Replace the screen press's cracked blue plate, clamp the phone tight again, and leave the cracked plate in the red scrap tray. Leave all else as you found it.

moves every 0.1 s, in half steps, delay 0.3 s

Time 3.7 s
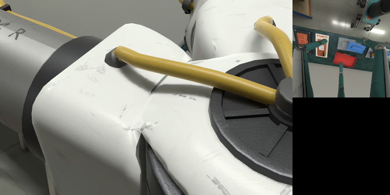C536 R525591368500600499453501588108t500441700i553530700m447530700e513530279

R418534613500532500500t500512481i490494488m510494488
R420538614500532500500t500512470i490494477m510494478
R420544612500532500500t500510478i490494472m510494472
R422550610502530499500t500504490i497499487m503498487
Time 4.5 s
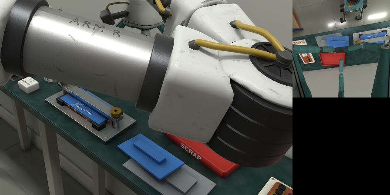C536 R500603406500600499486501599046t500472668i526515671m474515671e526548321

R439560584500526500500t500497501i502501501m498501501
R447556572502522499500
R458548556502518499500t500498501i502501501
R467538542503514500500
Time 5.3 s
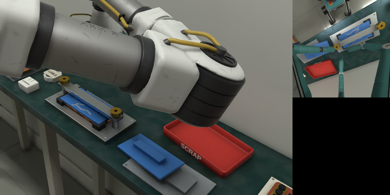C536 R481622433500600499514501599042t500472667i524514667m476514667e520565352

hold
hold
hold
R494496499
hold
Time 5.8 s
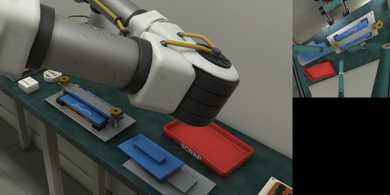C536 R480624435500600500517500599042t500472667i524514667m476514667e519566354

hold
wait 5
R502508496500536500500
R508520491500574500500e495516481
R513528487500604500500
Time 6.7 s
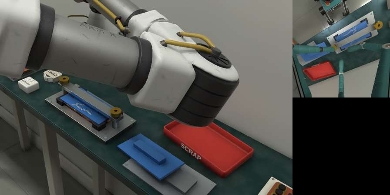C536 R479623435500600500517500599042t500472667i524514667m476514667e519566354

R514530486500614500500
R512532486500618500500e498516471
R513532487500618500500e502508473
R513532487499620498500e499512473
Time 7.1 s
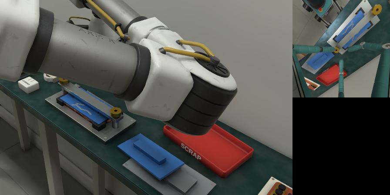C536 R481627433500600500553500585042t500472667i524514667m476514667e518568352

R514530486500620500500e491524472
R513532484500618500500e485534471
R513532484500614500500e484536470
R512532486500596500500
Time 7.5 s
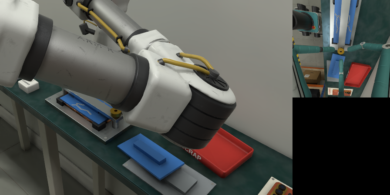C536 R484632431500600500594500533042t500472667i524514667m476514667e517571348

R511526489500574500500
R507518492499544498500
hold
hold
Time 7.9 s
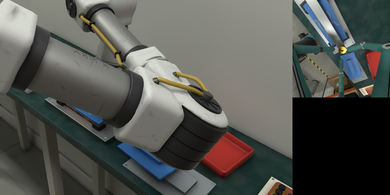C536 R486638429499600500596501473042t500472667i524514667m476514667e515577343

R497500500500502500500
hold
hold
hold
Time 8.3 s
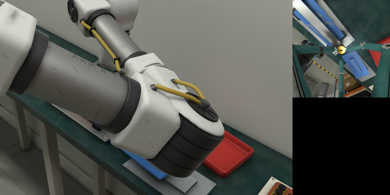C536 R487639428500600499592500460042t500472667i524514667m476514667e514579342

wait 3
R497516500
R497532500502500499500
R497542500
R498538501
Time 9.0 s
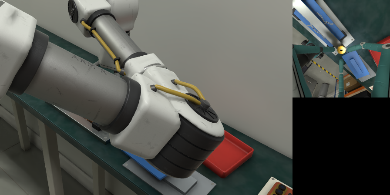C536 R487640428499600500592500460042t500472667i524514667m476514667e514579342

hold
R497512500
hold
hold
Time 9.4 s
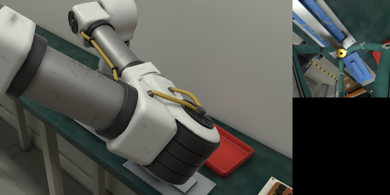C536 R487646428500600500592500460042t500472667i524514667m476514667e512581341

hold
Rt500503500i498499500m502499500
R496498501500498500500t500508500i493496500m507496500
Rt500512500i490494500m510494500
R498498501500496500500t500502499i497498499m503498499
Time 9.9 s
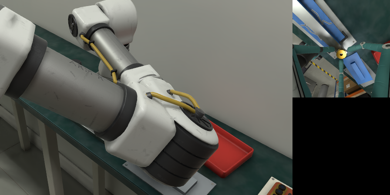C536 R487647428500600500592500460041t500473667i523514667m477513667e512582340

R498498501t500508495i490494494m510494495
Rt500516489i481489487m519489488
R497496500500498500500t500521487i476486484m524487484
R497496500499494498500
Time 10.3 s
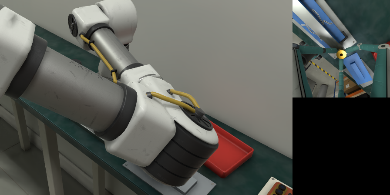C536 R487647428500600500592500461027t500480667i517510667m483510667e512582340

R497494500500484500500t500519489
R497494500500468500500i478486486
R497494500500446500500t500518489
R497494500500426500500e518472501
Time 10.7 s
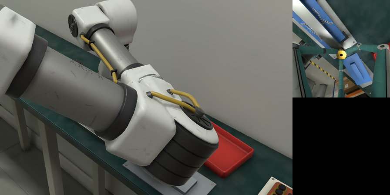C536 R487647428500600500593500463022t500483665i515510665m484508665e512582341

R497494500500398500500
R497494500500376500500
R497494500500362500500
R497494500500356500500e524456501
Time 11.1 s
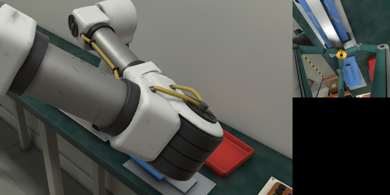C536 R487647428500600500600500494022t500483665i515510666m484509666e513580341

R498494501500354500500
R498494501500354500500
R498494501500352500500
R497494500500352500500e518460504
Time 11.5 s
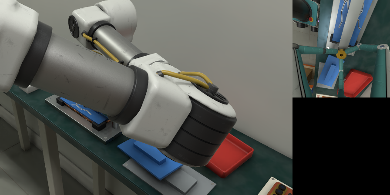C536 R487647428500600500577500564022t500483665i515509666m484509666e517574342

R497494500500352500500
R496494501500354500500
R496494501500354500500
R496494501500352500500e513462510
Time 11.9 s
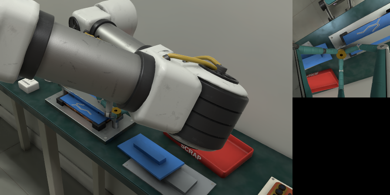C536 R487647428500600500504500600022t500483665i515509666m484508666e520567343

R496494501499352498500
R496494501499352498500
R496494501499352498500
R496494501500352500500
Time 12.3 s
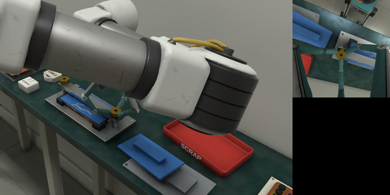C536 R487647428500600501429499571022t500483665i515509666m484508666e522562344

R496494501500352500500e510462510
R496494501500352500500
R496494501499352498500
R497494500499354498500
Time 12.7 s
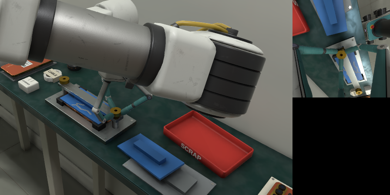C536 R487647428500600500401500485022t500483665i515509666m484508666e524555347

R497494500500354500500t500518490i478485485m524488484
R497494500500354500500
R497494500502352499500e506464508
R497494500502360499500
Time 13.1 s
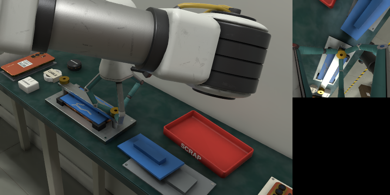C536 R487647428500600500436500424022t500483665i515509666m485509666e525551349

R497494500500398500500
R497494500500442500500
hold
hold
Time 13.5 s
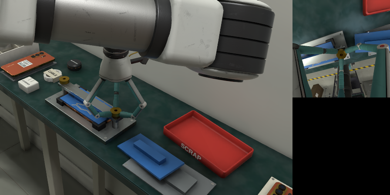C536 R487647428500600500510500401022t500483665i516508666m485509665e526546351

hold
hold
R497494500500502500500t500509496i487493494m512493493
Rt500499500i499500501m501500501
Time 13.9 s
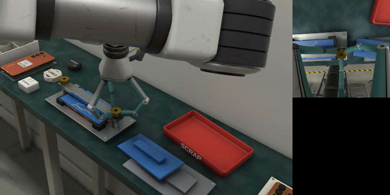C536 R487647428500600500527500404022t500483665i516508666m485509666e526544351

R497496500500504500500i500500501m500500501
R497496500500512500500t500499499i500500499m499500499
R497498500500552500500t500499500i501500499m499500499
R497498500500598500500t500498500i501501499m499501499
R497498500500634500500t500497500i502501499m498501499
R499500498500652500500t500499499i501501499
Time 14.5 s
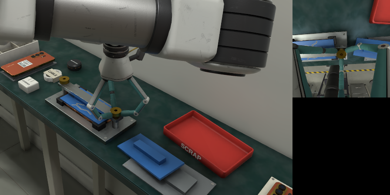C536 R487647428500600500524500403027t500481665i518510667m483510667e526544351

R497500500499656498500e494532487
R497498500499658498500t500499501i501501501m498501501
R497498500500658500500t500498502
R497498500500658500500t500498502i501501501e493530485
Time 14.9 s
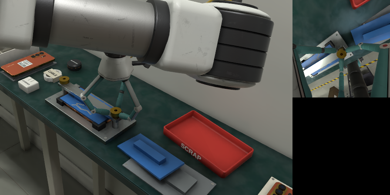C536 R487647428500600500463500407031t500478665i520510666m481511666e525549349

R499498498500660500500m499500501
R497498500500660500500
R497498500500658500500
R497498500500658500500e492532486
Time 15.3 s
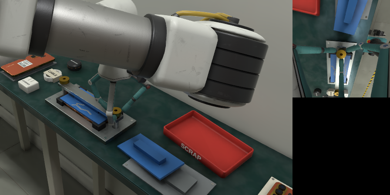C536 R487647428500600500404500471034t500476667i521511667m480512667e524554347

R497498500500658500500
R497498500500658500500
R497498500500658500500
R496498501500658500500e489532489
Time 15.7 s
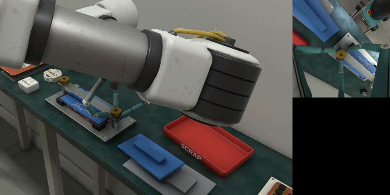C536 R487647428500600500417500556035t500476667i521512667m479512667e523560345

R497498500500660500500
R498498501500660500500
R497498500500658500500
R497498500500658500500
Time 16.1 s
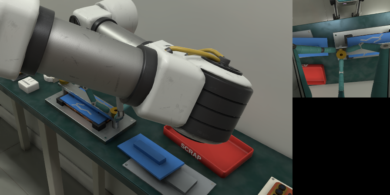C536 R487647428500600500492500600035t500476667i521512667m479512667e521566343

R497498500500658500500e480538490
R497498500500658500500
R497498500500658500500
R497498500499650498500t500502500i498499500m502499500e477540493
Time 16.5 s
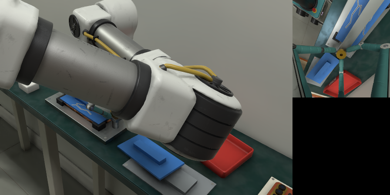C536 R487647428500600500572500569035t500476667i521512667m479512667e518572342

R497498500499608498500t500504500i496498500m504497500
Rt500504500i496498500m504497500
Rt500504500i496498500m504498500
R497498500500496500500t500504500i500501500m501500500
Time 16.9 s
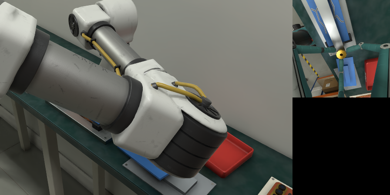C536 R487647428500600500599500488034t500477667i520511667m479512667e514579341

R497498500500450500500t500501499i498499499m502499499
R497498500500402500500t500504498i494497497m506496497
R498498501500366500500t500506496i490494495m510494495e526458500
R497496500500348500500t500507496m510495495
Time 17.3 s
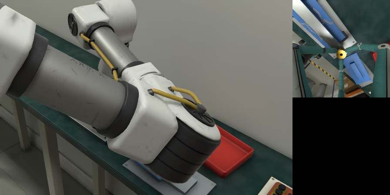C536 R487647428500600500593500464027t500481667i518510668m483510668e513581341

R497496500500342500500
R497496500500340500500m510496495
R497496500500340500500e522454503
R497496500500342500500i492494496
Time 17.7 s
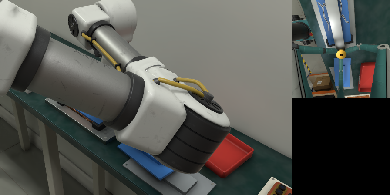C536 R487647428500600500597500526024t500482666i516510667m483508667e516575342

R497496500500342500500
R497496500500342500500
R496496501500340500500
R496496501500340500500e516458510
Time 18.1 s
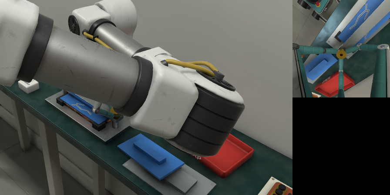C536 R487647428500600500540500592024t500482666i516510667m483509667e519569343

R496496501500340500500
R497496500499340498500
R497496500499340498500
R496496501499340498500
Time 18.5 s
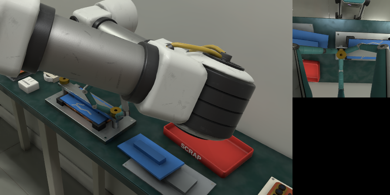C536 R487647428500600501454499589024t500482666i516509667m483509667e522563344

R497496500500342500500e510462510
R496496501500342500500
R497496500500340500500m510497495
R497496500500340500500
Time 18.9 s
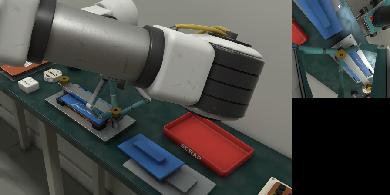C536 R487647428500600500402500519024t500482666i516509667m484508667e524557346

R497496500500340500500
R497496500502340499500e506464508
R497496500502340499500
R497496500502348499500
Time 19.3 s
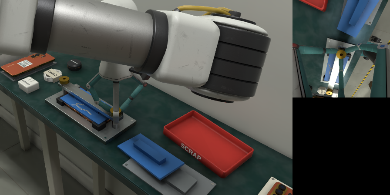C536 R487647428500600500424499435024t500482666i516509667m484509667e525551348

R497496500500390500500
hold
hold
hold
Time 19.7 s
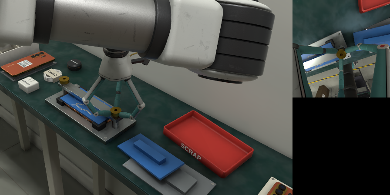C536 R487647428500600500502500400024t500482666i516509667m484509667e526546350

hold
hold
Rt500503499i496497498m505498498
R497496500500508500500t500499500i499500500m501500500
